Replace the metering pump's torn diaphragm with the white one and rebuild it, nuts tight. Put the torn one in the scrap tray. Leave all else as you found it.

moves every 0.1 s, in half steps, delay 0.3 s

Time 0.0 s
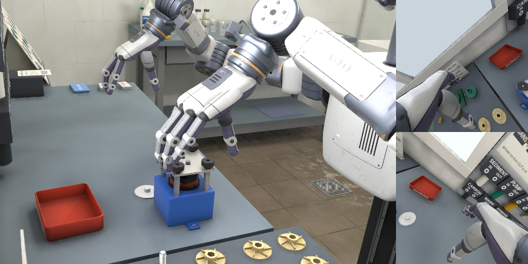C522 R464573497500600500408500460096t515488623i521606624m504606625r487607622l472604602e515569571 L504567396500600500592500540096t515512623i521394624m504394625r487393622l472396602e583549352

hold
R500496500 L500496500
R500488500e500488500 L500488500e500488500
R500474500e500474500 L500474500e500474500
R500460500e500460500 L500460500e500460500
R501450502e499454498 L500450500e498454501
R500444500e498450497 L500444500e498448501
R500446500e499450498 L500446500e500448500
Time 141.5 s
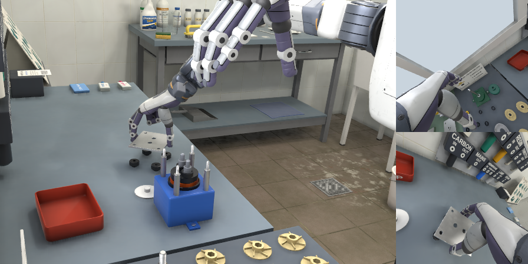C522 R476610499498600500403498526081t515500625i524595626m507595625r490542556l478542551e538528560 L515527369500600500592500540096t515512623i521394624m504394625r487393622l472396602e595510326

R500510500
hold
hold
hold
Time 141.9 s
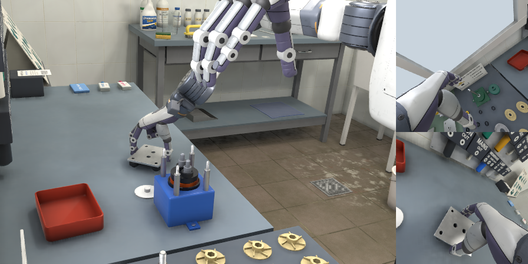C522 R476618500499600500405498531081t515500625i524595626m507595625r490542556l478542551e535530557 L515527369500600500592500540096t515512623i521394624m504394625r487393622l472396602e595510326

R500500500500502500500t501517501i499492501m500491500r500501500
Rt500504500i500498500m500498500r500501500
R500500500500504500500t500499500i500502500m500502500r500499500
R500498500t500497500i500503500m500503500r500499500
R500490500
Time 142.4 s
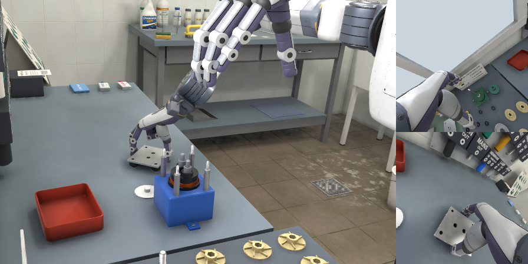C522 R476619500498600500405498532081t515500625i524595626m507595625r490542556l478542551e535530556 L515527369500600500592500540096t515512623i521394624m504394625r487393622l472396602e595510326

R502476499500502500500
R502458499500508500500t500499500m500503500r500499502l500499501
R502440496500516500500t500498500i500501500r500499506l501498505e501478504
R504420488500524500500t500498500l500499504
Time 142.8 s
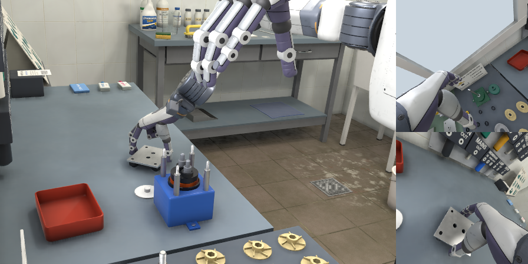C522 R476617500498600501406498533088t515496625i524599626m507598625r490542556l478542551e535530556 L515527369500600500592500540096t515512623i521394624m504394625r487393622l472396602e595510326

R508408476500530500500t500498500i500501500l500499503
R515406461502532499500i500501500r500500502l500500502
R521412445502534499500r500500502
R528426428502534499500r500500502l501500502
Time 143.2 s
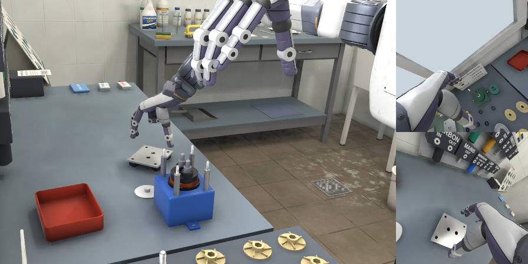C522 R477604498498600500411498545092t515494625i524600626m507601625r490541562l478540555e535526557 L515527370500600500592500540096t515512623i521394624m504394625r487393622l472396602e595509326

R532442415500534500500r500500502e444468417
R536458408500534500500r500500502l500500502
R537470402500536500500r500500502l500500502
R541484400501534497500e451468386
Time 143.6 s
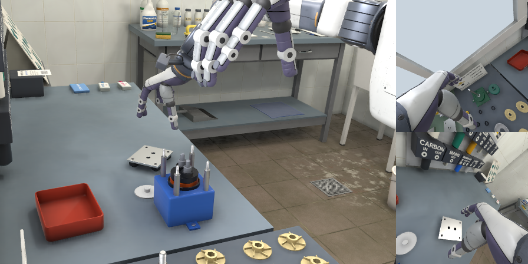C522 R481588487498600501423498564093t515493625i524601626m507601625r490540564l478540557e529522549 L516527370500600500592500540096t515512623i521394624m504394625r487393622l472396602e595509326

R541492400501534497500e461452374
R540496398500534500500e472442367
R539500401500534500500e485446368
R536502410500530500500e495460382
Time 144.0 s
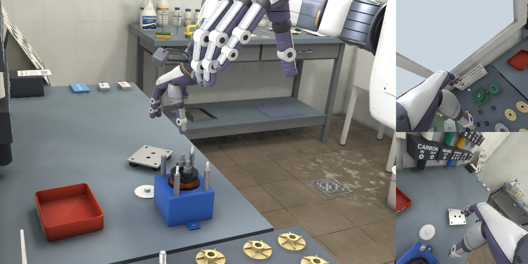C522 R489582467499600501441498581093t515493625i524601626m507601625r490540566l478539559e518516529 L515527370500600500592500540096t515512623i521394624m504394625r487393622l472396602e595509326

R530504427499526498500e501474402
R520512455499518498500e502490438
R510518479499510498500
R502516496500504500500
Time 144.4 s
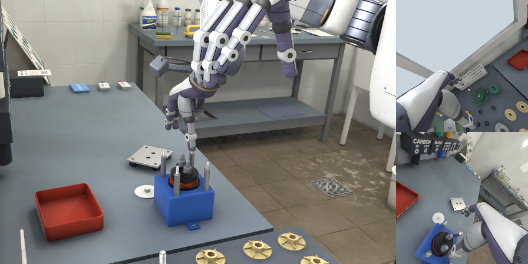C522 R497582448499600502461498592093t515493625i524601626m507601625r490540566l478539559e514506502 L516527369500600500592500540096t515512623i521394624m504394625r487393622l472396602e595509326

hold
hold
hold
R500510500t500505500i500496500m500494500
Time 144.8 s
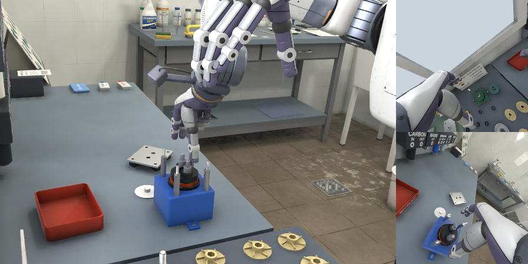C522 R499585444499600502467498595093t515493625i524601626m507601625r490540566l478539559e514505493 L515527370500600500592500540096t515512623i521394624m504394625r487393622l472396602e595509325

R500522500t500511500i500489500m500488500
R500542500m500488500
R500554500t500507499i500492499m500495500
R500554500i500498500m500497500
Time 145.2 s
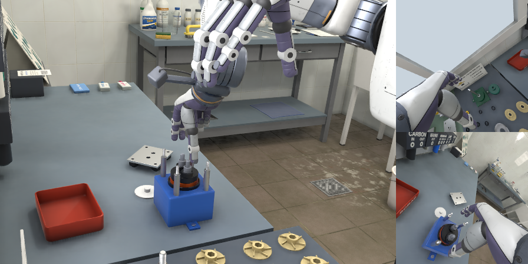C522 R499586444499600502467498594086t515496625i524598626m507598625r490540566l478539559e514506493 L516527369500600500592500540096t515512623i521394624m504394625r487393622l472396602e595509325

R500546500t500502500i500501500
R500534500t500510500i500496500m499493499r500500498l501500499
R500528500t500501500i500498500m500499500r500499500l501500500
R500524500t500498500m500501500
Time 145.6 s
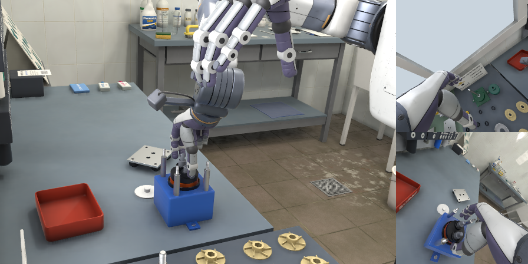C522 R499596444499600502467498594068t515506624i524588626m507589625r490540566l478539559e513511491 L515527369500600500592500540096t515512623i521394624m504394625r487393622l472396602e595509325

R500520500r500500501
R500512500
R500504500
hold
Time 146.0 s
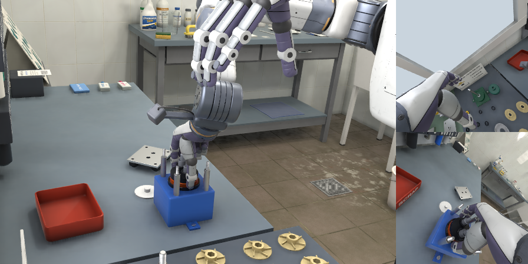C522 R499602444499600502467498594064t515507624i524587626m506587625r490540566l479539559e513515490 L515527369500600500592500540096t515512623i521394624m504394625r487393622l472396602e595509325

hold
Rt500512500i500490500m500488500
hold
Rt500499500i500489500m500489500
Rt501503500i500502500m500500499
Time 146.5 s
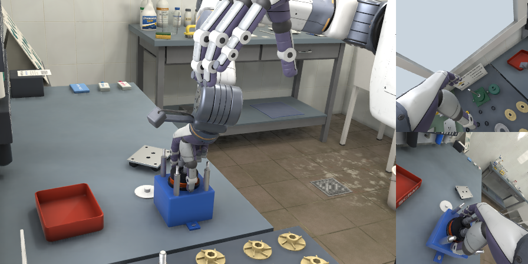C522 R499603444499600502467498594065t515507624i524587626m506587625r490540566l479539559e512516490 L516527369500600500592500540096t515512623i521394624m504394625r487393622l472396602e595509325

Rt501508499i499501499m500498498r500500498l500500498
Rt501511499m500498499r500500497
Ri500498500m500496500r500500497l500500497
Rt500509500i500496500m500493500r500500497
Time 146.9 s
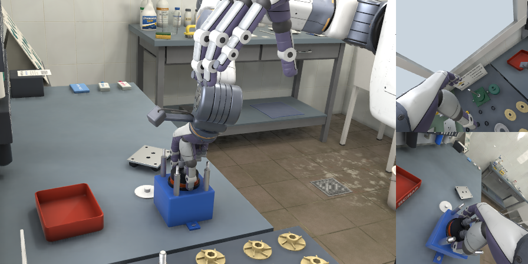C522 R499602444499600502467498594056t515509625i524579626m507580625r490540566l479539559e513516490 L516527370500600500592500540096t515512623i521394624m504394625r487393622l472396602e595509325

Rt500510500i500494500m500492499r500500497l500500498
R498500501t500511499i499494499m499491498l500501498
R500498500t501513498i499494499r500501498l500501498
R500496500t501515498i499494499m500491498r500501498l500501498
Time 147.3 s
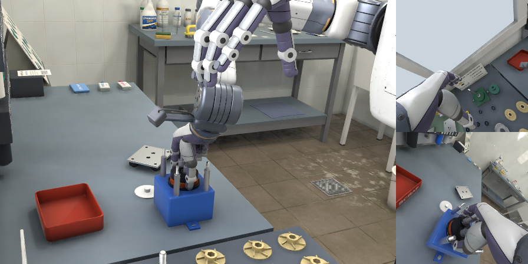C522 R499602444499600502467498594053t515513624i524580626m507581625r490540562l479540556e513516490 L516527369500600500592500540096t515512623i521394624m504394625r487393622l472396602e595509325

R502492499
R500484500t501516498i500492499m500490498r500501498l500501498
R500472500
R500456500
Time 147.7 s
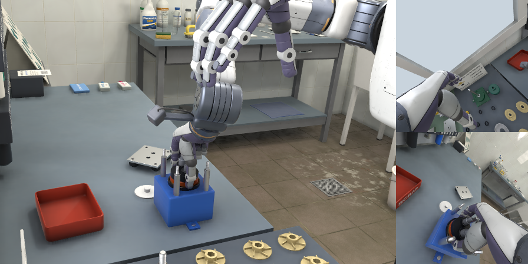C522 R499602444499600502467498594052t515513624i523579625m506580625r490541560l478541554e513515490 L515527369500600500592500540096t515512623i521394624m504394625r487393622l472396602e595509325

R502446499r500501498l500500499
R500442500
R500450500
R500462500
